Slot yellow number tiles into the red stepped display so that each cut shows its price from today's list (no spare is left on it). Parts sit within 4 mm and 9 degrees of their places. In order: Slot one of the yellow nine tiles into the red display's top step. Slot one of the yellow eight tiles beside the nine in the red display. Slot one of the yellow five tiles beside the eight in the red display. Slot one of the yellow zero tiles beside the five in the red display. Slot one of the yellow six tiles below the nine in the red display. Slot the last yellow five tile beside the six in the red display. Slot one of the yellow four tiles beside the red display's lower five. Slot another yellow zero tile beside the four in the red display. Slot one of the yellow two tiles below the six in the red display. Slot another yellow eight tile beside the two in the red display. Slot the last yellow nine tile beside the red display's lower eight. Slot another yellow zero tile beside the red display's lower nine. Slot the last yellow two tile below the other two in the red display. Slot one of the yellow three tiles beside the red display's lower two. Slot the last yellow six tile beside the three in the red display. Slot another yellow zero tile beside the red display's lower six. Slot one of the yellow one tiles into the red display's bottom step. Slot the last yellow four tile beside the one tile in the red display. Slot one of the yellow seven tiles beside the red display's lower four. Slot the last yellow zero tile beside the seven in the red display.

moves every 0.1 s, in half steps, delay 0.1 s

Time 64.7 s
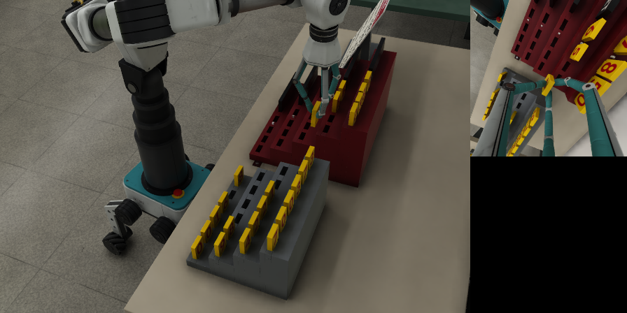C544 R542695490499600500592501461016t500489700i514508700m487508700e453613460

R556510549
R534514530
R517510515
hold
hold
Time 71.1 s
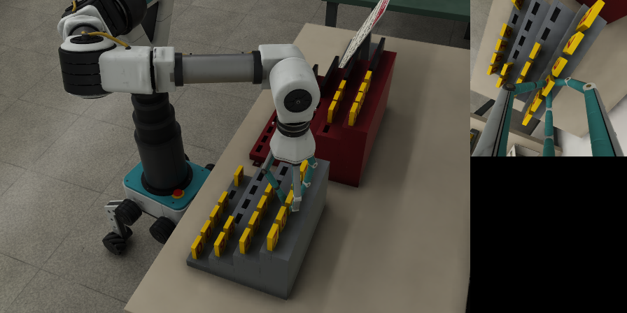C544 R519703423500600500592500461016t500489700i514509699m487509700e429625441

R499480504
R499460504
R498438502
R501414504
R501390508e513462518
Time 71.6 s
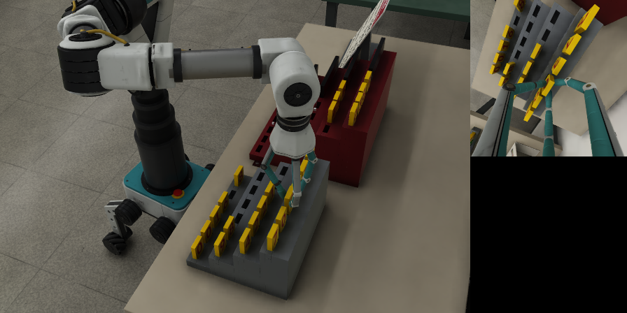C544 R519698423500600500592500461015t500489701i514508699m487508700e428624442

R509382527e521454525
R520388555e526452530
R534416585e534460530
R544452608e540470529
R551486621e544482526
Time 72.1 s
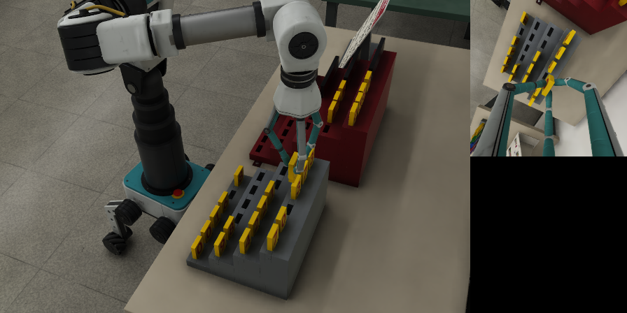C544 R522678429500600500592500461015t500489701i514508699m487508700e431615446

R552512627e545492524
R552526629e545496524
R552532629e552498527
R552532627e555498531
R552534627e559500534
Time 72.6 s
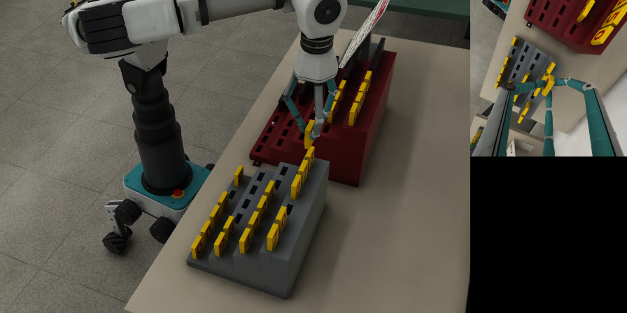C544 R533679453500600499592500461015t500489701i514508699m487508700e440612452

R552536625e562504535
R550542625e564506539
R546548614
R539554599
R530554574
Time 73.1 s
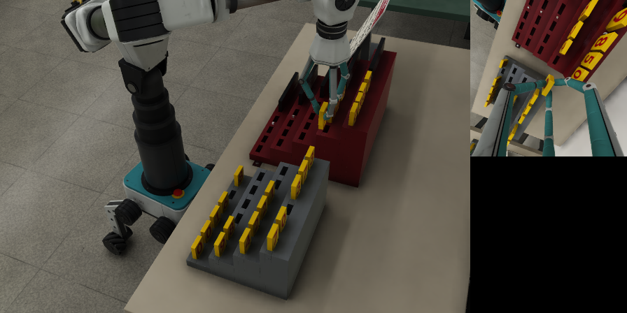C544 R543687478500600499592500461015t500489701i514508699m487508700e453611460

R519548547
R509536527
R502520512
R499508506
hold
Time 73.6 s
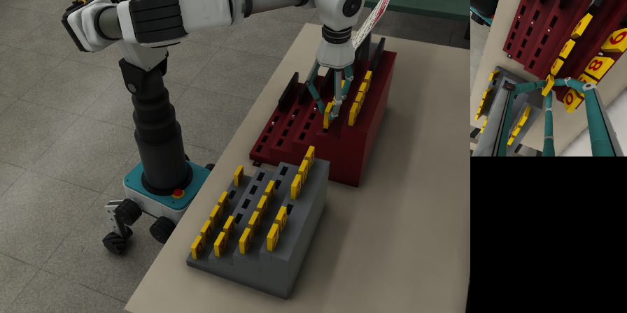C544 R547697488500600500592500461015t500489701i514508699m487508700e459615463

hold
hold
R498502502
R498508502500502500500
R498514500
R498518500
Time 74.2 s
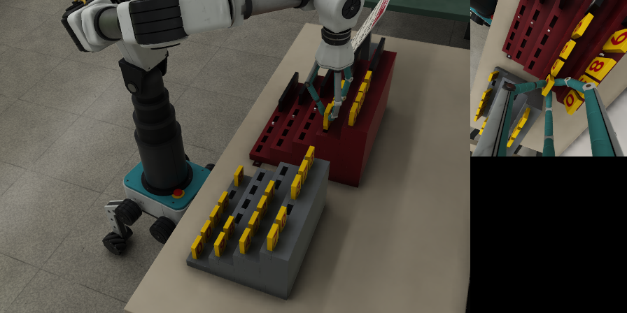C544 R547698488500600500592500461015t500489701i514508699m487508700e459615462

R498520502
R499518504
R499516504e506506501
R500514502
hold
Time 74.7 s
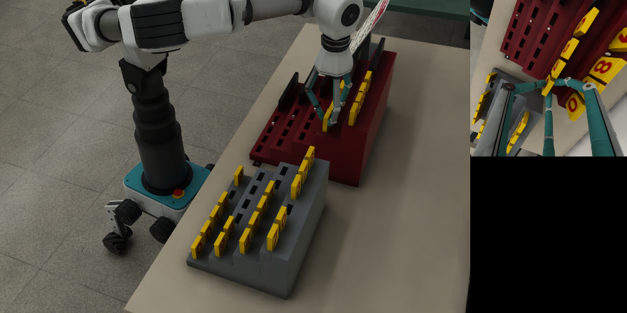C544 R547702488500600500592500460015t500489701i514508699m487508700e459617462

R498504502
hold
hold
hold
hold
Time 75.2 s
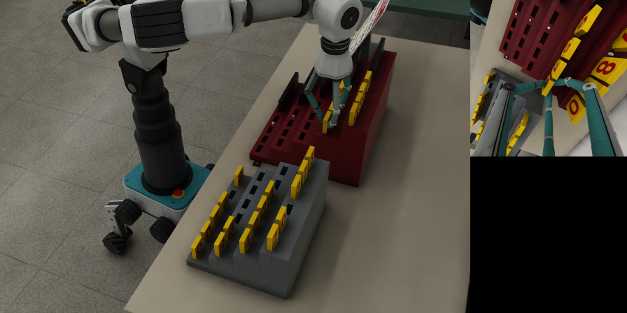C544 R547703488500600500592500460016t500488701i514509700m487509700e459617462

hold
Rt500502499i499500500m500499500
R500500502t500501500i499500500m500499500
R500498502t500499500i501500500m499500500
R500492502t500499500i502500500m499500500
R499476504t500499500i503500500m498501500
R498456502t500498500i503501500m497501500
R491432494t500494499i505502500m495502500
R482418479t500488499i509505500m491504500e475470497
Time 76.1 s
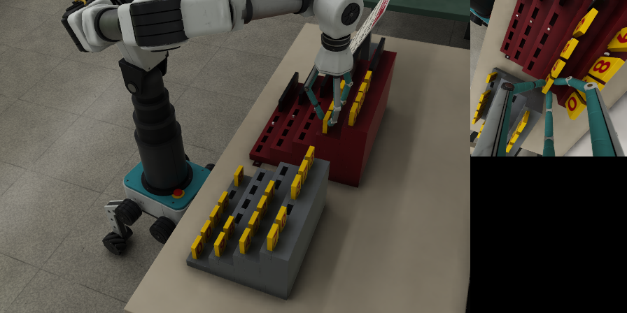C544 R547699487500600500592500460023t500485701i517510700m484510700e459616462

R463424452t500489499e454472480
R443440425t500494500i503502500m497501500e436482463
R427468404t500499500i499499500e421500446
R421490393e414510441
R418510389e414520441
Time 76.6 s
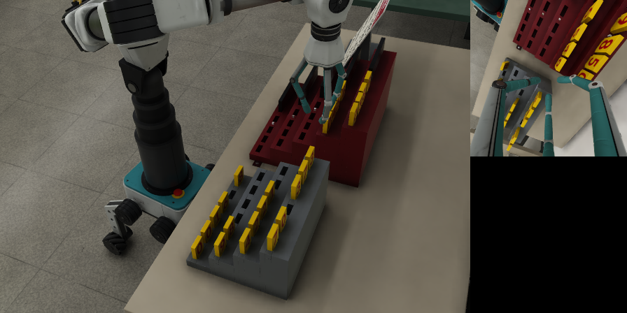C544 R538688475501600500592500460040t500473700i524513700m477513700e449611457

R418522389e416526444
R419530391e417530448
R419534393e418534452
R419538395e417536456
R420544397
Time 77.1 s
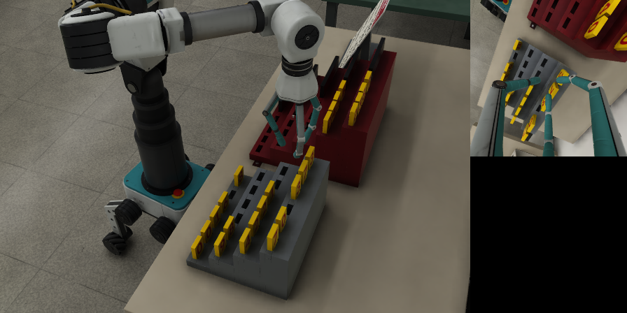C544 R522693452500600500592500460040t500473700i523513700m477513700e431616446

R424554398498498500500
R430564405
R443572423
R457572443e466538482
R473562466
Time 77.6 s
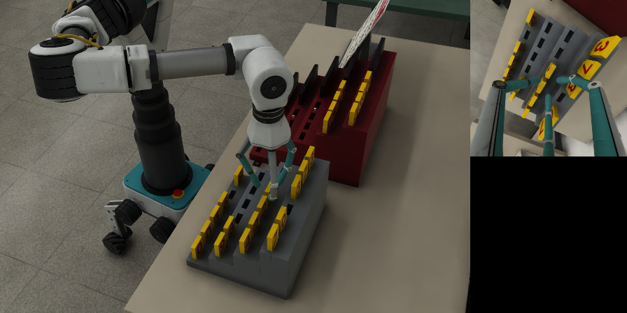C544 R508705433500600500592500461040t500473700i523513700m477513700e416625439

R485550484
R493530495500500500500
hold
hold
hold
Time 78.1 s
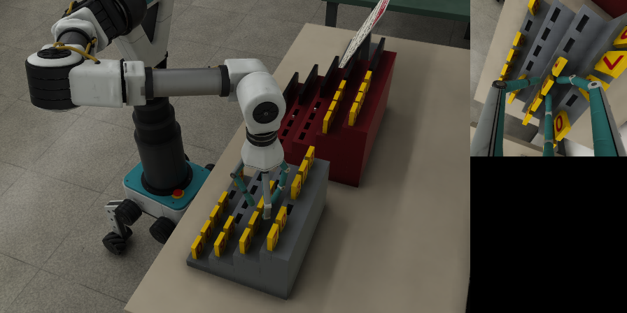C544 R505714429500600500592500461040t500473700i523513700m477513700e414629437

hold
Rt500503501i495498500m505497500
hold
Rt500504501i495497500m506497500
Rt500506500i495497500m506497500
Rt500506500i495497500
Rt500507500
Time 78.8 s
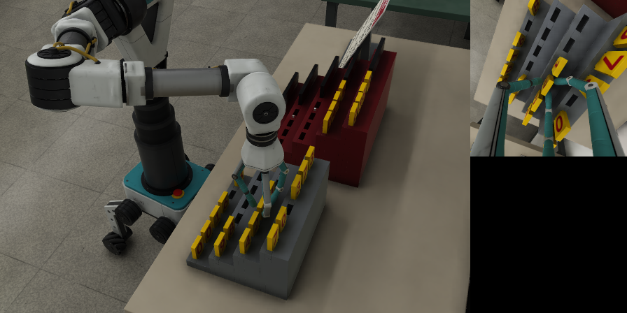C544 R505714429500600500592500461026t500479701i517510700m484509700e414629437

Rt500507499
Rt500507499
Rt500508498
Rt500509498m499499499
Rt500510496i500497499m499497498
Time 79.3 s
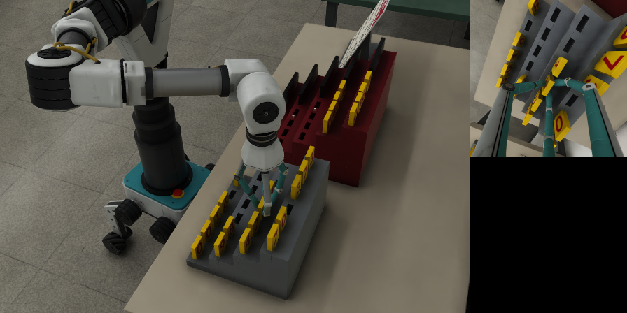C544 R505714429500600500592500461016t500488701i513509700m487509700e414629437

Rt500510497i500495499m499495498
Rt500509497i500492499m499493499
Ri499492498m500492499
R500490502i498491498m501491500
R500478502
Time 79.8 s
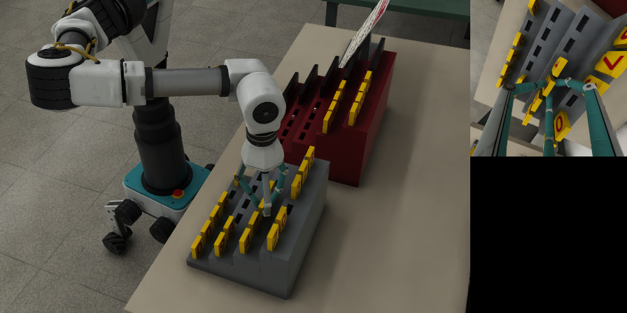C544 R505714429500600500592500461016t500490700i513509700m486509699e414629437

R501456504
R499432504
R499406506e500466510
R502380512e505454515
R512378534
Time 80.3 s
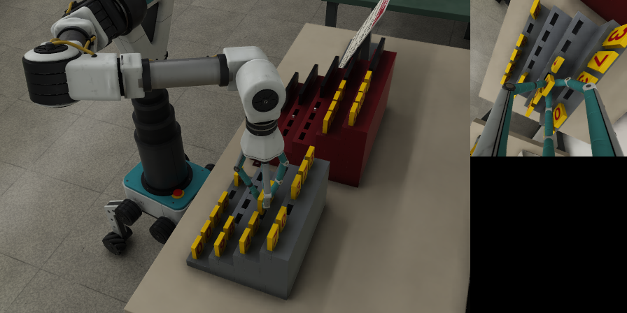C544 R505705429500600500592500461015t500489700i513509699m486508700e413626438

R527398570
R541436602
R552472627e553470523
R556500638e564474525
R559514642e570478528
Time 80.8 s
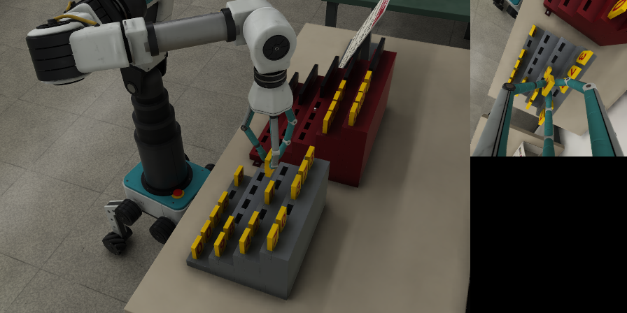C544 R511688442500600500592500461015t500489700i513509699m486508700e419617442

R559518644e575482531
R559520644e580486534
R559520642e582488538
R559520642e585490543
R559518642e584490547
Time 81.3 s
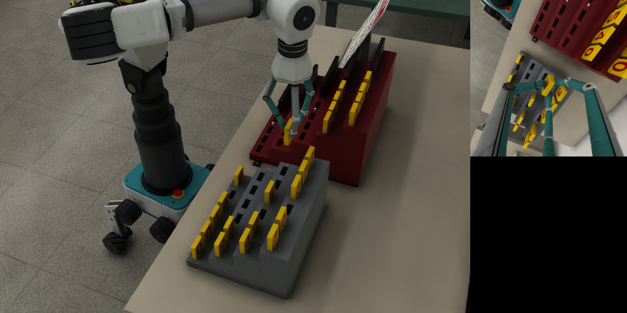C544 R523691470500600500592500461015t500489700i513509699m486508700e434612449

R559520644e589492555
R559520644e591494560
R557520644
R559520642
R559520642e590506577
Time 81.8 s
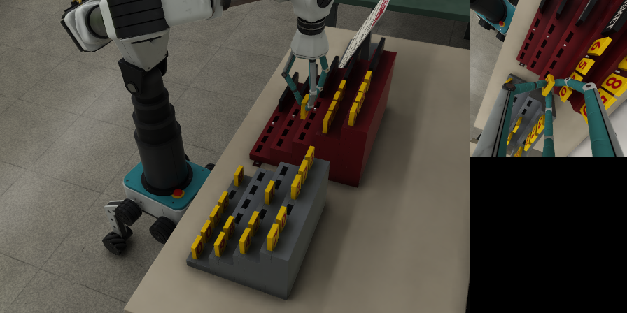C544 R535695498500600500592500461015t500489700i513509699m486508700e453610461

R555528630
R546538614
R532546584
R517550550
R506540523
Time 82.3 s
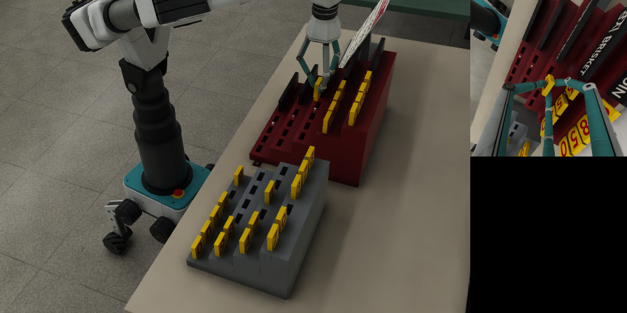C544 R546702523500600500592500461015t500489700i513509699m486508700e469612475

R501524508
hold
hold
hold
R498498502
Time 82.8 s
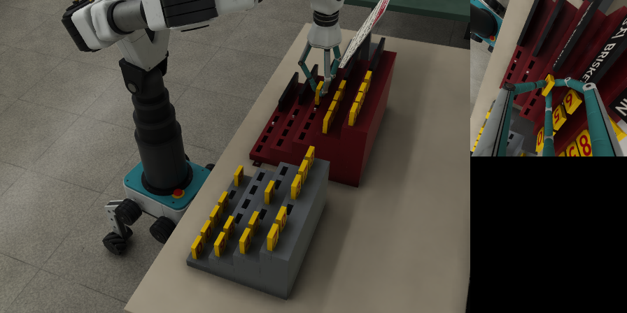C544 R547708525500600500592500461015t500489700i513509699m486508700e471615476

R498500502
R498504502
R498510502500498498500
R498516502e502504500
R498518502
R498520502
R498518502
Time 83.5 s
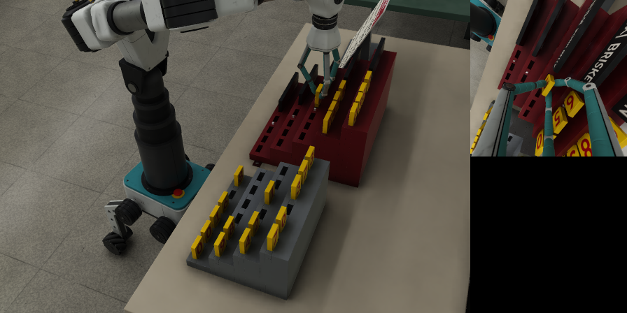C544 R547710525501600500592499462015t500489700i513509699m486508700e471615476

R498518502
R500514502
R500510502
hold
hold
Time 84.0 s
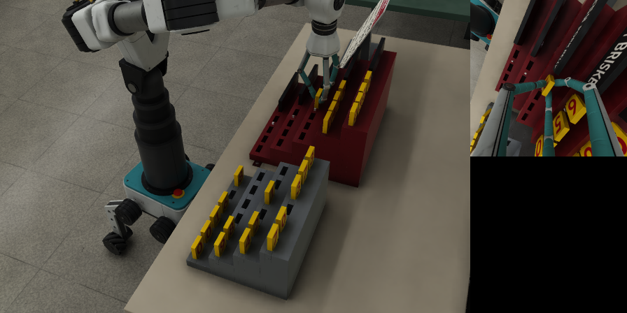C544 R547714525501600500592499462015t500489700i513508699m486508700e472617476

hold
hold
R498500502t500502499i500499500m500500499
Rt500501500i500499500m500500499
R498498502t500500499i501500500m499500500
R498492502498500500500t500499500i501500500m498500501
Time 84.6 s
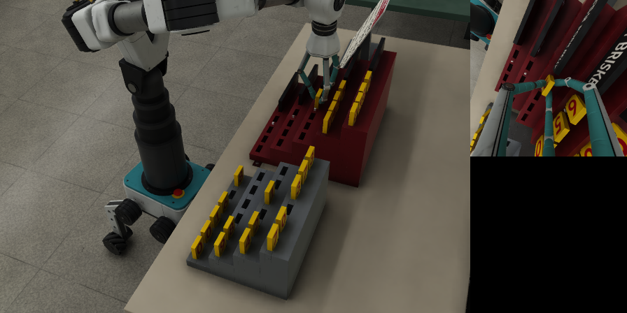C544 R547714525501600500592499462017t500488700i513509699m486509699e472617476

R498476502t500499500i502501500
R498456502t500498500i503501500m497501500
R489432494t500493500i505502500m495502500
R474418478t500488499i509505500m492505499e462462481
R444432451t500490499i508504500m494503499e439464454
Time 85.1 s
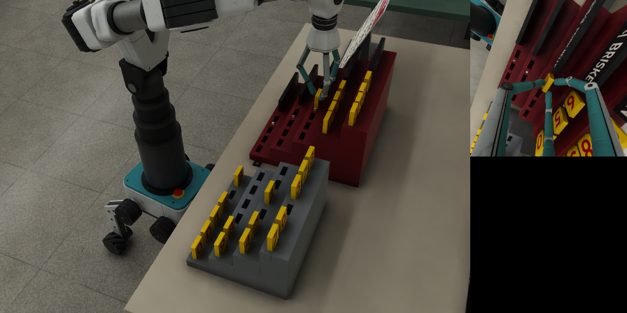C544 R546709525501600499592499462025t500483700i517510699m482510700e471615476

R417456428i504502500m497501500e416470432
R400492413i499499500e403488414
R393516406e398502411
R393536406500502502500i499499500e398516413
R393546408e398522419
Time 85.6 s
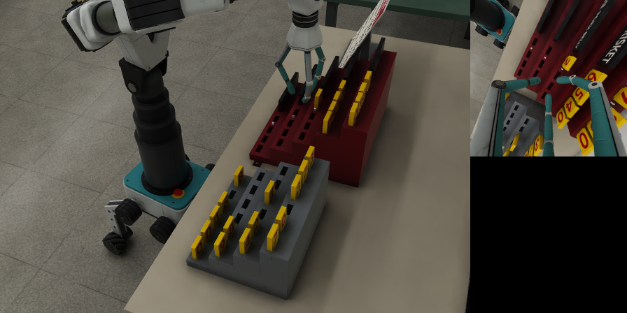C544 R531701511501600500592499462040t500473699i523513699m477513700e455609463

R396550410
R396554410
R396558410500500502500
R398564411e391548439
R403572416
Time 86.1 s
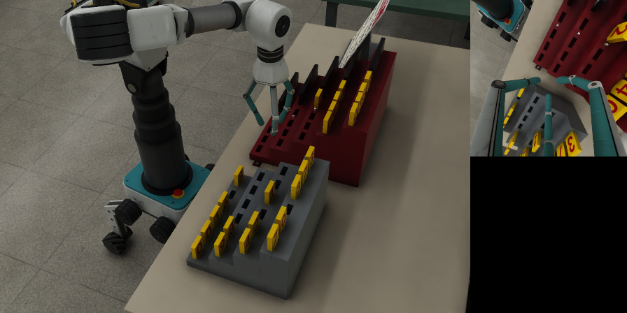C544 R510712492501600500592499461040t500473699i523513699m477513700e433615447

R410580423
R426584439
R445582453
R467570474
R481554487e485554484
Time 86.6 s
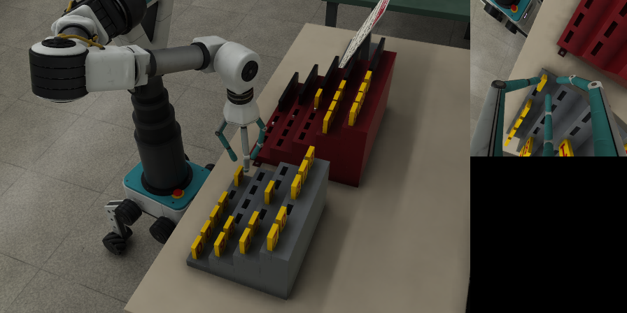C544 R494728476500600501592500461040t500473699i523513699m477513700e415626438

R491532496
hold
hold
hold
hold
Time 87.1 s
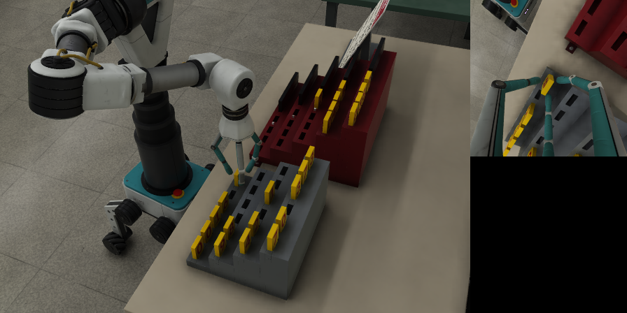C544 R491735474500600500592500461040t500473699i523513699m477513700e413632436

Rt500504501i495497500m505497500
Rt500503501
Rt500503501i495497500m505497500
Rt500504501i495497500m506497500
Rt500505500
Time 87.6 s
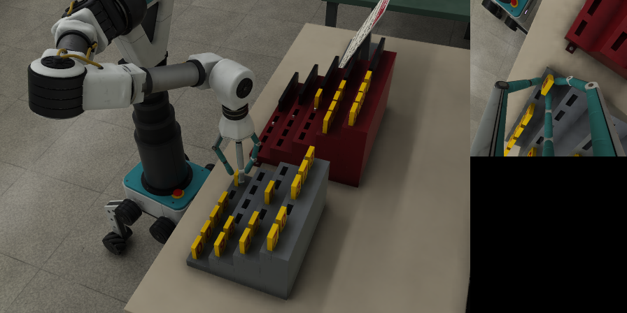C544 R491735474500600500592500461029t500477701i517510699m483510700e413632436

Rt500506500
Rt500506499i499499500
Rt500506499
Rt500506499
Rt500506500
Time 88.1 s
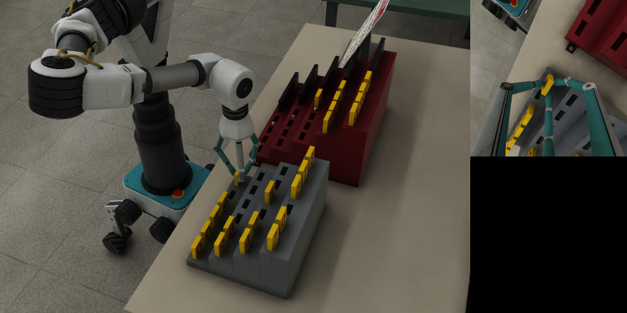C544 R491735474500600500592500461017t500486700i514508700m487508700e413632436

Rt500506499i499499500m500499499
Rt500507499i499498500m500497499
Rt500509497i498496499m500496498
Rt500510497i498495499m501494499
R500492502t500509497i498493499m501493499
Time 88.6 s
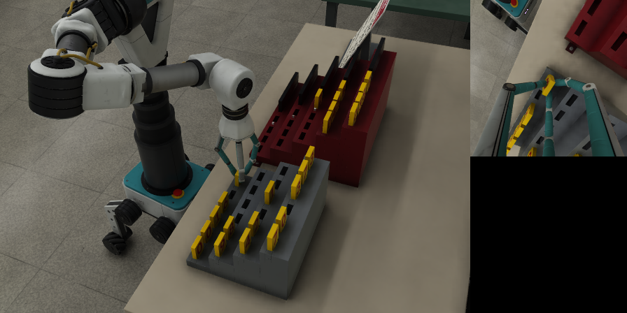C544 R491735474500600500592500461016t500489700i513509700m486509699e413632436

R500480502t500509497i498492498m502491499
R503460504
R503438507
R517418517
R536404532
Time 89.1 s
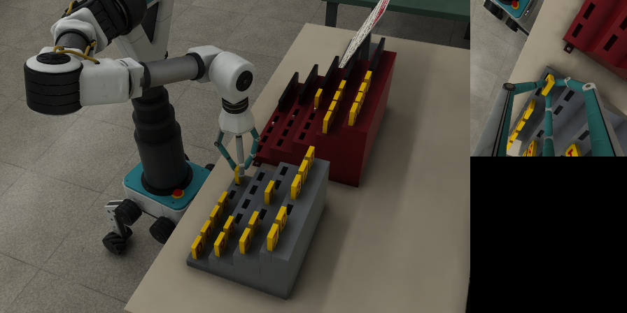C544 R492729474500600500592500461015t500489701i513508700m486508700e412631436

R560404550e560444527
R581412566e589440538
R594428578e606448545
R604444587e615458552
R608458588e618468557
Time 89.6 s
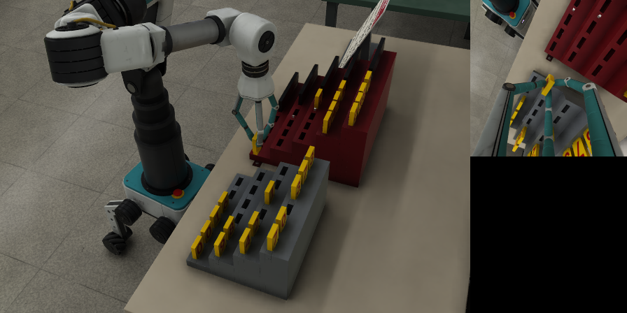C544 R505712485500600500592500461015t500489701i513508699m486508700e424620442

R610468589
R611474591
R613478591
R606484586e605498572
R596492578
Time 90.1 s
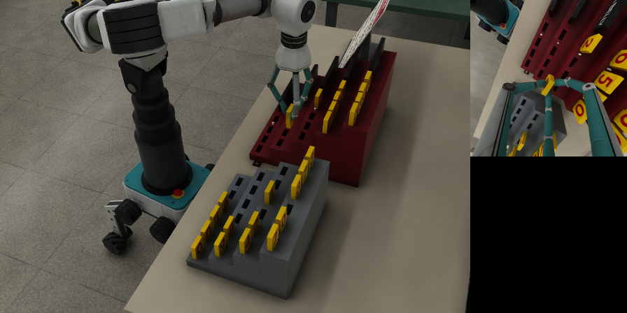C544 R528706502500600500592500461015t500489701i513508699m486508700e449615455

R577502563
R555510547
R534514530
hold
hold
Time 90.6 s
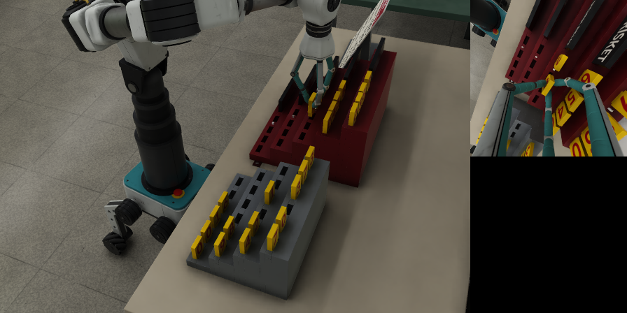C544 R541707513500600500592500461015t500489701i513508699m486508700e463616466

R501500504
hold
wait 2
R498502502500498500500
R498508502500496500500
R498514502
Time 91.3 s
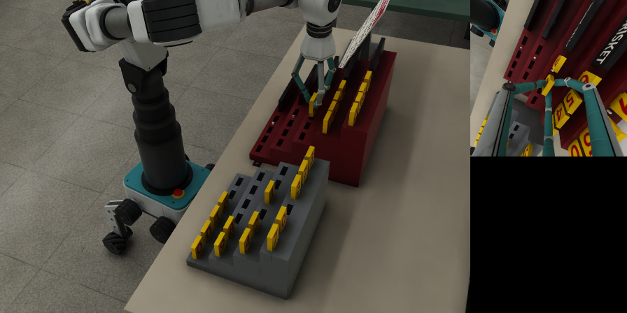C544 R542708513500600500592500461015t500489701i513508699m486508700e464617466

R498518502
R498520502
R500520502
R500518502
R498514502
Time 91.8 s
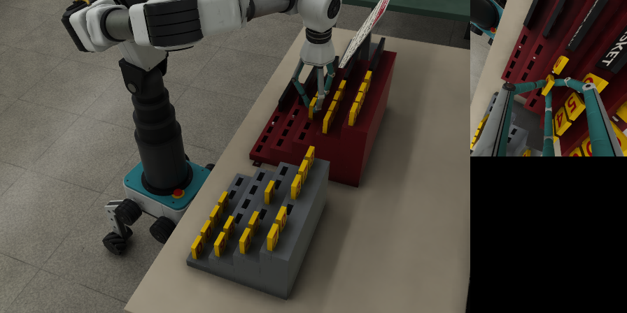C544 R542712513500600500593500463015t500489701i513508699m486508700e465619466

R499510504
hold
hold
R498500502
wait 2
Rt500501499i500499500m501500500
Rt500499500i499500500m500499500
Ri501500500m499500500
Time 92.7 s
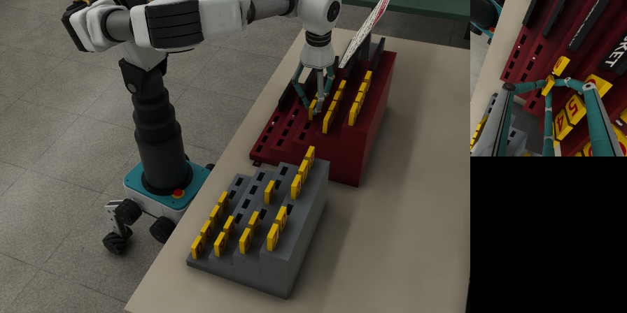C544 R542714513500600500593500463016t500488701i513508699m486508700e465620466

R500492502t500499500i502500500m498500500
R500476502t500499500i503501500m497501500e497486505
R498454498t500498500i503501500m497501500
R487432486t500490499i507504500m493504500
R475420466t500488499i509505500m491505500
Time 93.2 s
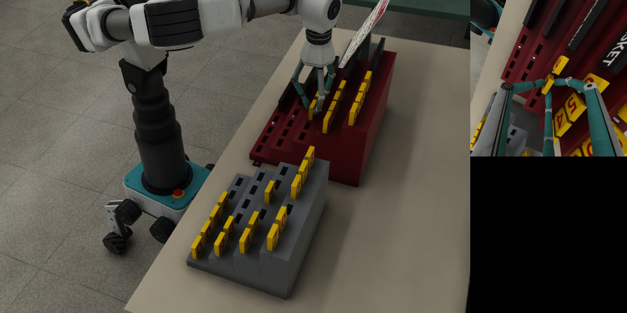C544 R542711513500600500593500463022t500485701i516510700m484509700e465618466

R457428435i506503500m494503500
R442442405i502500500m499501500e418484442
R430466385i499499500e406496432
R424484376e400504431
R422500374498502502500e398514434
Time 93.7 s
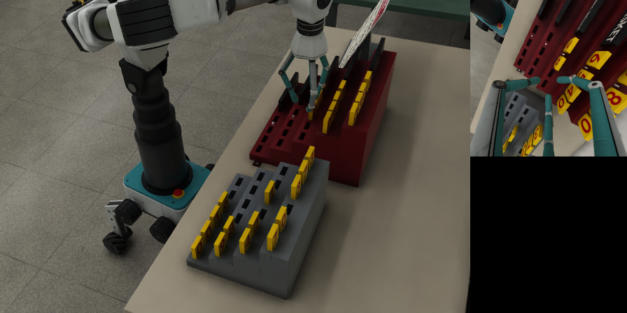C544 R533699499501600500593499463041t500473700i523513700m477514700e451613458

R422508374e397524436
R422512374e398528442
R422514374e396534446
R422514374e396534452
R421514372500502500500e399538458
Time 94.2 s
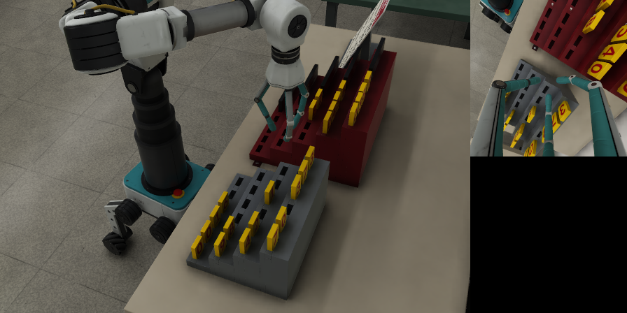C544 R518700473500600500592500462040t500473700i523513700m477513700e431617445

R421514372e400538464
R421514372e407538470
R422514374e412540476
R422516374e415538481
R422522374
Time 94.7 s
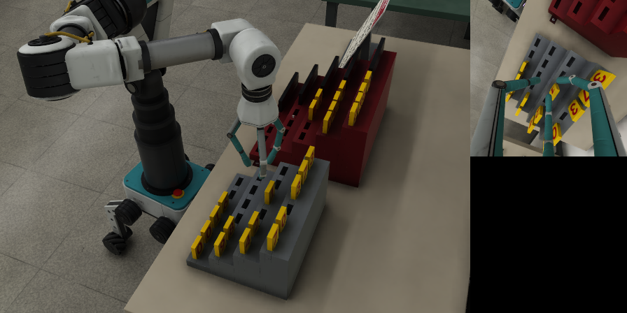C544 R502703447500600501592500461040t500473700i523513700m477513700e410624438

R424528376
R425544382
R431558389
R443570411e462542493
R460574436e475530497
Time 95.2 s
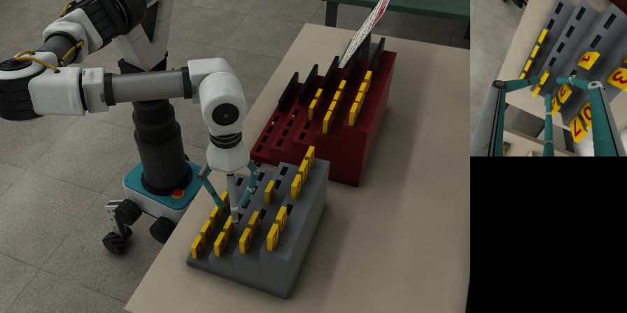C544 R487711422500600501592500461040t500473700i523513700m477513700e396633435

R475566464
R489554484
R495532495
hold
hold
